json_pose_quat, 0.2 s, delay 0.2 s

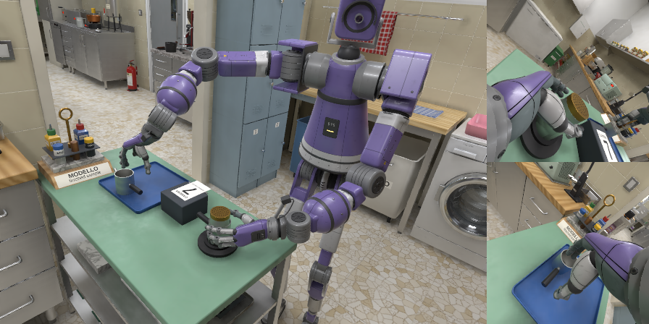R 491 -508 952, -1 0 -100, 16 -99 0, 79, tips 15 0 125, 23 94 126, 6 94 126, -10 40 66. L 513 -137 916, -9 -99 -14, -99 8 9, 80, tips 15 1 124, 21 -95 126, 4 -94 125, -12 -95 122. Base. Camera 1134 267 1486, -78 -44 -45, -52 85 8
{"right": {"position": [0.491, -0.508, 0.952], "rotation": [0.002, -0.997, -0.079, 0.004], "gripper": 0.079, "thumb": [0.015, 0.000, 0.125], "index": [0.023, 0.094, 0.126], "middle": [0.006, 0.094, 0.126], "ring": [-0.010, 0.040, 0.066]}, "left": {"position": [0.513, -0.137, 0.916], "rotation": [0.504, 0.534, -0.532, 0.421], "gripper": 0.080, "thumb": [0.015, 0.001, 0.124], "index": [0.021, -0.095, 0.126], "middle": [0.004, -0.094, 0.125], "ring": [-0.012, -0.095, 0.122]}, "base": [0.000, 0.000, 0.000]}

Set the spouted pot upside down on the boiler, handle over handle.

{"right": {"position": [0.486, -0.578, 0.945], "rotation": [0.000, -0.981, -0.196, 0.001], "ring": [-0.010, 0.041, 0.065]}, "left": {"middle": [0.004, -0.095, 0.125], "ring": [-0.013, -0.095, 0.122]}}
